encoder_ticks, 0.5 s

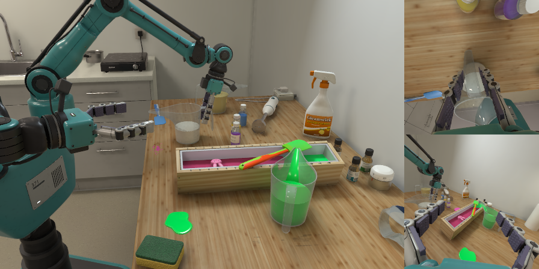R joints 27 16 151 86 78 92, 513 -144 308, 63 77 -7, 77 -64 -3, 116. L joints 24 45 124 1 106 2, 537 401 91, -25 -12 -96, 44 -90 0, 38. Torso joints 187. Camera 788 -728 562, -20 88 -43, 97 22 0
2356,2234,3767,3026,2932,3098,116,2322,2562,3463,2057,3251,2073,38,187

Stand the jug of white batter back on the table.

2356,2234,3767,3026,2932,3098,116,2322,2562,3462,2057,3252,2073,0,187
